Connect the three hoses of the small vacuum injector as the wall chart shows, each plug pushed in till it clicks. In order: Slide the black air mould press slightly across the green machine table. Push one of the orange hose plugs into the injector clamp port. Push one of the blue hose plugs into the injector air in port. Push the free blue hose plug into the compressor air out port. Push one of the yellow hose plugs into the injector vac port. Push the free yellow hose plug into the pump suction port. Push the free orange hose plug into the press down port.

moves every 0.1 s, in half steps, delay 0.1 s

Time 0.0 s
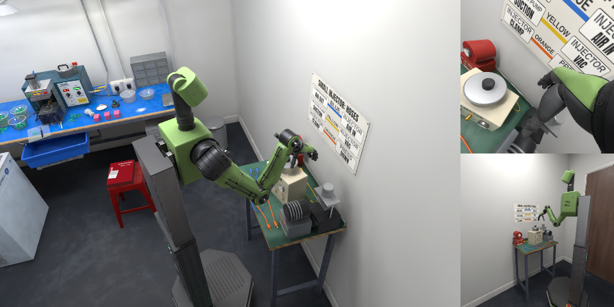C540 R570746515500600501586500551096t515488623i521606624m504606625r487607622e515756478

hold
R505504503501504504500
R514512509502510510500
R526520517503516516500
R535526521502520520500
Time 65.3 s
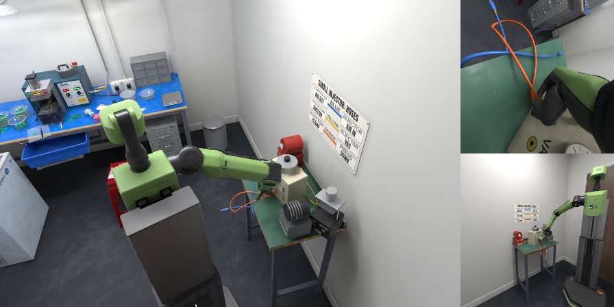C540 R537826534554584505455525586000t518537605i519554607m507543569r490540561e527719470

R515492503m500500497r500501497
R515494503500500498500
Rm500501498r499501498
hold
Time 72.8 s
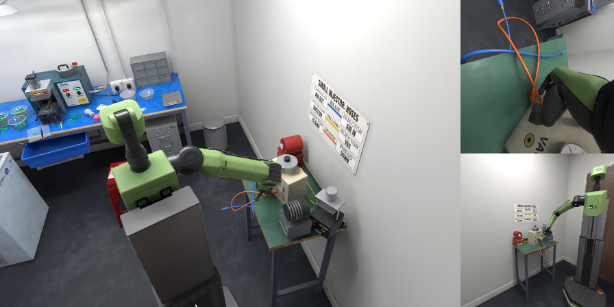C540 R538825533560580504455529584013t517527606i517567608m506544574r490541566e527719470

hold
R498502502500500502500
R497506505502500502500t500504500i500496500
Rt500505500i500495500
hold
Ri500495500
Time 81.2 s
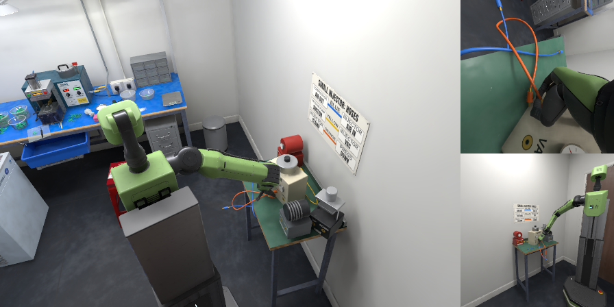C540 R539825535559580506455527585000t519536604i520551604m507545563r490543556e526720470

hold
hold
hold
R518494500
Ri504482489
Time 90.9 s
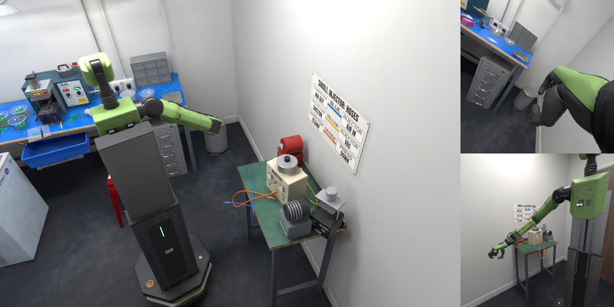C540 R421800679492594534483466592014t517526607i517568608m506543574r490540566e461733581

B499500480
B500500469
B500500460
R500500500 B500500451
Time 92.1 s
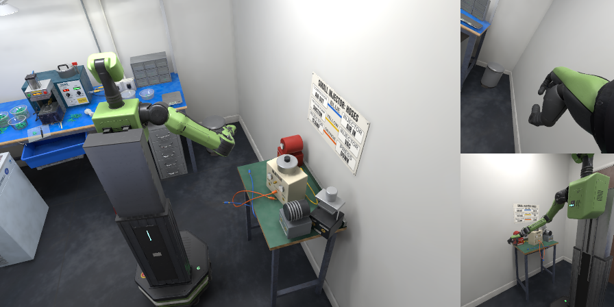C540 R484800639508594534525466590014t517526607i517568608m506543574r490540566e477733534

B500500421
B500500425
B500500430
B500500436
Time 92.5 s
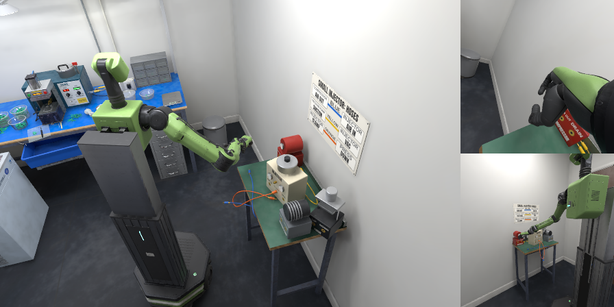C540 R508800608515594531546466582014t517526607i517568608m506543574r490540566e476733507

B500500444
B500500452
R498498502 B500500461
B500500471
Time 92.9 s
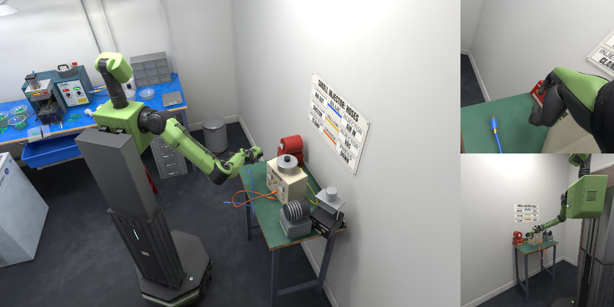C540 R520800583520594528559466573014t517526607i517568608m506543574r490540566e472733489

B500500482
R498500502 B500500492
hold
R498500502
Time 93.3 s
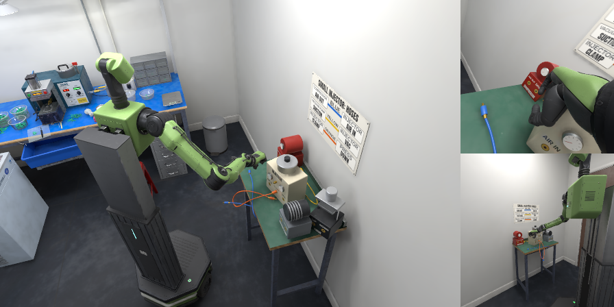C540 R524800573522594527563465569014t517526607i517568608m506543574r490540566e470733482

hold
hold
hold
hold
hold
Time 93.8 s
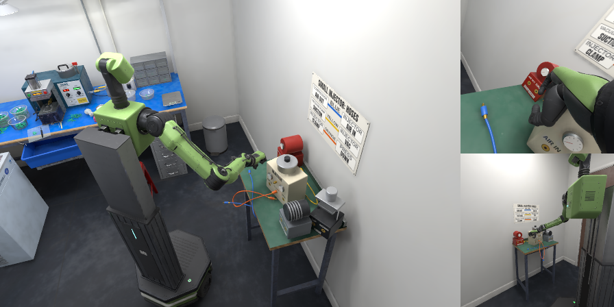C540 R524800574522594527563466569014t517526607i517568608m506543574r490540566e470733482

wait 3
R500502500
R500514500e500514500
R500530500e500530500
R500544500e498544500
R500552502e495552503
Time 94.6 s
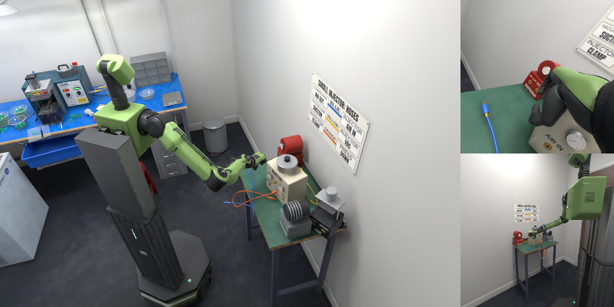C540 R523803573522594527563466569014t517526607i517568608m506543574r490540566e470736483

R500552502e495554503
R500544502e498546500
R500536500e504536499
R500524500e509524496
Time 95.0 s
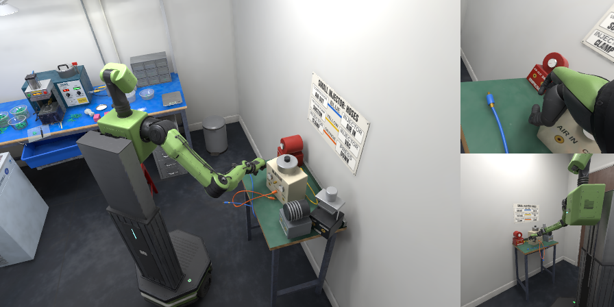C540 R524814574522594527563465569014t517526607i517568608m506543574r490540566e469747483

hold
hold
hold
hold
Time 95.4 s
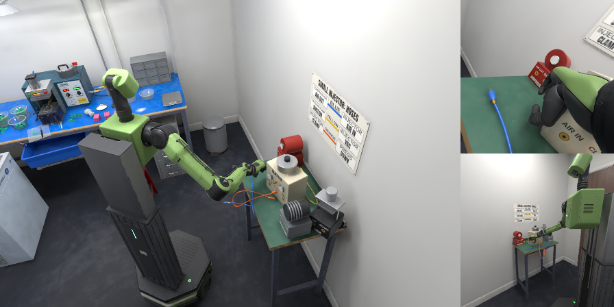C540 R524817574522594527563465569014t517526607i517568608m506543574r490540566e470750482

hold
R491502508506508507500
R483502516512518516500
R476502521517528523500
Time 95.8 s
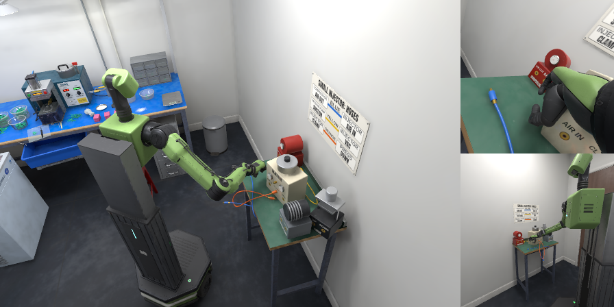C540 R523817574521594527566466567014t517526607i517568608m506543574r490540566e469751483

R474502524520532526500
R472504524522534528500
R474506522522534528500
R476508521522534528500
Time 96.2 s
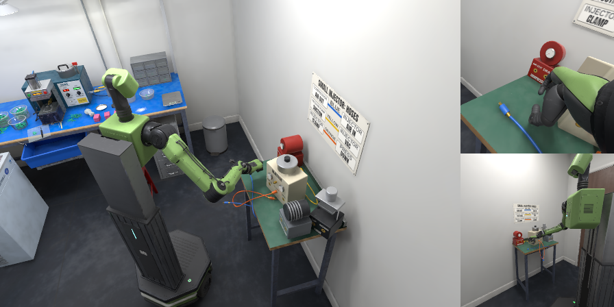C540 R517818579510592537584472546014t517526607i517568608m506543574r490540566e465757485

R476516519521536530500
R474530520521536530500
R475540518520532528500
R482536512517524523500
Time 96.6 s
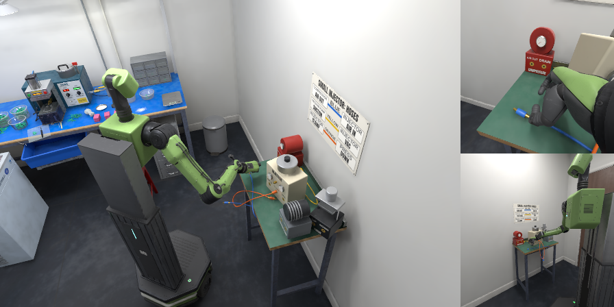C540 R512821584502587550598487518014t517526607i517568608m506543574r490540566e459764489

R487528507512518516500
R495514503506510509500
hold
R500500500
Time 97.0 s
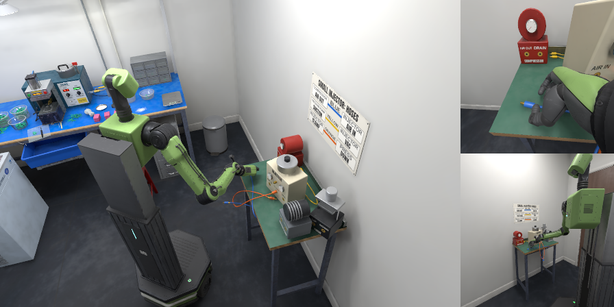C540 R509827586498582558600500504014t517526607i517568608m506543574r490540566e454769492

hold
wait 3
R500510510496500499500
R500520518492500500500
R499524525492500500500
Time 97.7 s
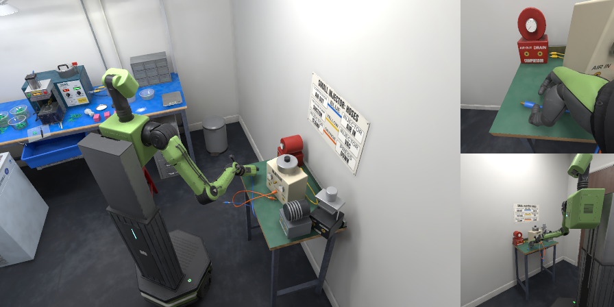C540 R509828587498582557600499504014t517526607i517568608m506543574r490540566e454770494

R497522523492500502500
R497524515492498502500
R499526504492498500500
R500522500
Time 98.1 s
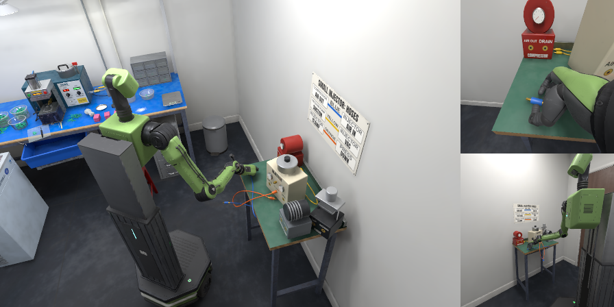C540 R508833591498585552600500504014t517526607i517568608m506543574r490540566e451774501

R500514500500498500500
Rm500500502
hold
R502508500t500504500i501495500
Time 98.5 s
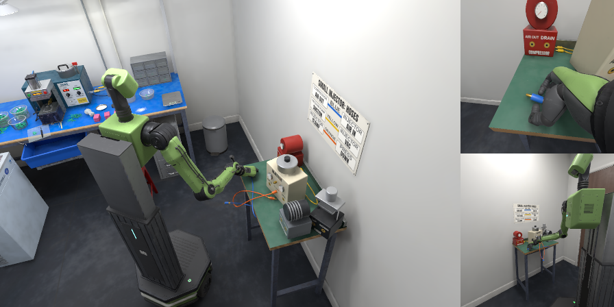C540 R508836591497586550600500506014t517527606i517568607m506543572r490540566e450775502

hold
hold
Ri500495500
Rt499502500
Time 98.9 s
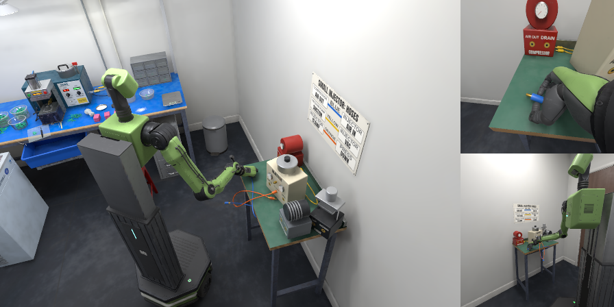C540 R508836591497586550600500506008t518530606i518563608m506543572r490540566e450775503

Ri500495500
Rt500503500i500501500
Rt500504500i500501500
Rt500501499i500498499m500501501
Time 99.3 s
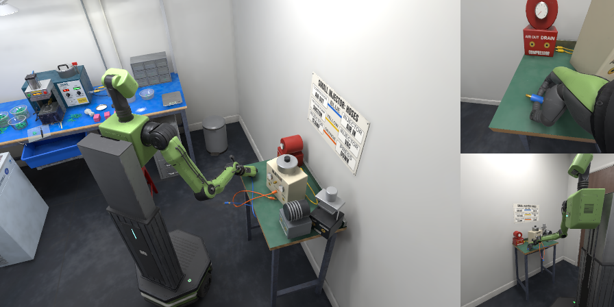C540 R508836591497586550600500506004t518532606i518560608m506543573r490540565e450775503

Rt500502498i501495498m500501499r500501498
Rt500504497i501493497m500500497r500500497
Rt500505498m500500497r500500497
Ri501494498m500500497r500500497
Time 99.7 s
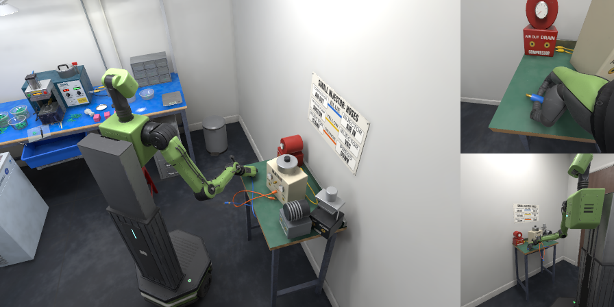C540 R508836591497586550600500506003t518533605i518559607m506544571r490541564e450775503

Rm500500497r500500497
Rm500500497
Rt500505498m500500497r500501497
hold
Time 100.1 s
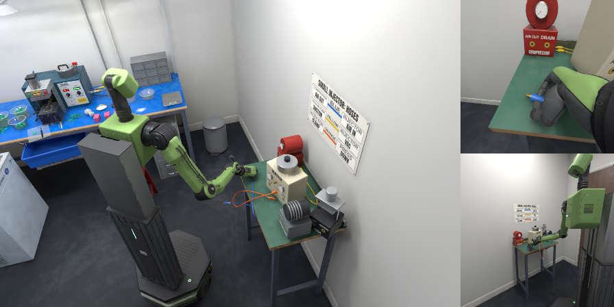C540 R508836591497586550600500506002t518534605i519559607m506544567r490540560e450775503

Rm500501497r500501497
hold
hold
Rr500501499
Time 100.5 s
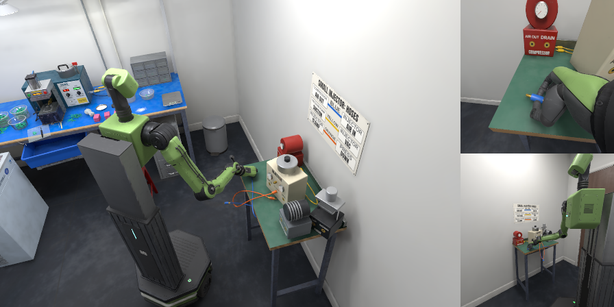C540 R508836591497586550600500506003t518534605i519559607m506545563r490542557e450775503

hold
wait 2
R498488498500502502500
R500468498502504502500t501511495i502488495m500500501r500500501
R507442503510504498500t502518490i504482489
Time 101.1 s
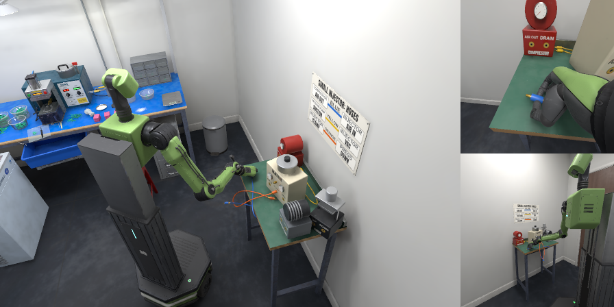C540 R508834591497586551600500505003t518534606i518559607m506545563r490543556e450775502

R515426501515502495500t502515492i503485491m501500500r500501500
R522420497517502492500t501510496i502490495m500501499r500501499
R526420499515502493500
R528422498515502493500m500500499
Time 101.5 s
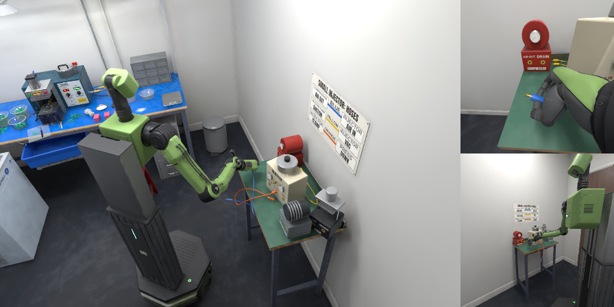C540 R512818591502581559600496502003t518534606i518558608m506545563r490544556e456769495

R528422498515502495500t501510495i502490494
R527422502515500495500
R526420507513500495500
R525420513513502495500
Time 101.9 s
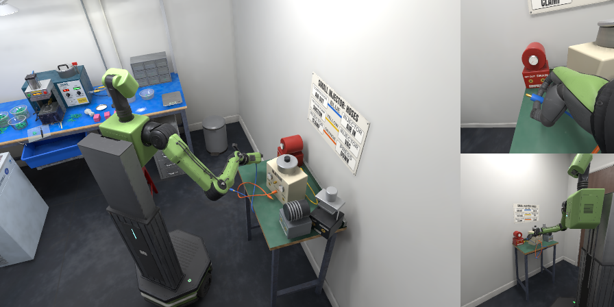C540 R518801591505573568600492501003t518534606i518558608m507545562r490544556e466759489

R526420517513504495500t501512494i502488493
R526422517514506497500t502515492i503485491
R528422515514508497500t501512494i502488493
R531422512511512496500t501515492i503486491
